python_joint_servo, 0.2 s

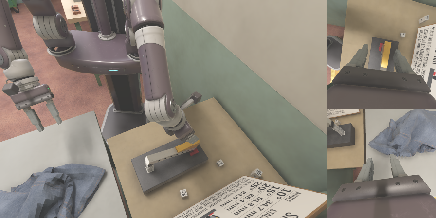R joints -9 5 26 116 110 18 50, 482 -53 204, 55 38 -74, 56 -83 -1, 46. L joints 15 28 27 71 148 -65 121, 456 411 180, -23 44 -87, 87 49 1, 70. Torso joints 681. Base. Camera 749 323 701, -59 -1 -81, -6 100 4
right.servo_j([-0.165, 0.086, 0.455, 2.027, 1.923, 0.310, 0.875])
right.gripper.move(0.046)
left.servo_j([0.270, 0.482, 0.476, 1.245, 2.577, -1.128, 2.116])
left.gripper.move(0.070)
torso.move(0.681)
base.move(0.000, 0.000, 0.000)

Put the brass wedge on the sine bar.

right.servo_j([-0.165, 0.087, 0.455, 2.026, 1.923, 0.310, 0.875])
left.servo_j([0.240, 0.349, 0.494, 1.351, 2.583, -1.157, 2.133])
